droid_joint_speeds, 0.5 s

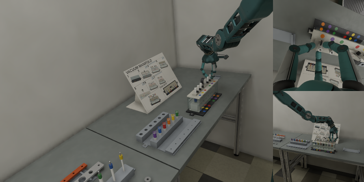R joints 15 44 40 -37 -65 -109, 603 -196 145, 2 1 -100, -26 96 0, 24, tips 0 -19 152, 20 11 152, -17 10 153. Torso joints 828. Base. Camera -405 653 674, 86 -29 -41, -38 -91 -15

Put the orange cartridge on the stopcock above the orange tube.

[-0.10, -0.26, 0.90, 0.12, -0.52, -0.40, 0.81, 0.000, -0.006, 0.000, 0.004, 0.001, -0.001, -0.003, 0.002, 0.000, 0.000, 0.000, 0.000, 0.000]
